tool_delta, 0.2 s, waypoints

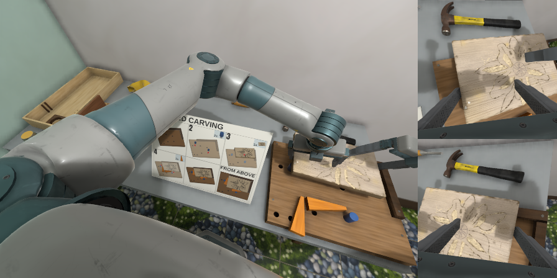R 579 561 313, -22 92 32, 92 30 -24, 128. L 385 564 317, 38 91 18, 87 -29 -39, 128. Base. Camera 685, 0 81 59, 100 0 0

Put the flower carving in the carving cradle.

R462518484505498498500 L459546498496501498500 B500500500
